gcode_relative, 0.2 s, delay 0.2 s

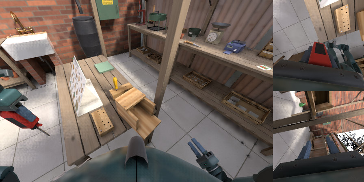R 317 -326 14, 91 41 0, -1 2 100, 51. L 297 400 321, -1 -1 -100, 0 -100 1, 42. Base. Head 0 44. Camera 113 0 632, 72 0 -70, 0 -100 0

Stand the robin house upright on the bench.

T2 G91 G1 X0.0 Y-0.3 Z0.1 A0.0 B0.0 C0.0 S31.8
M100 (base) -3.2 1.4 0.9
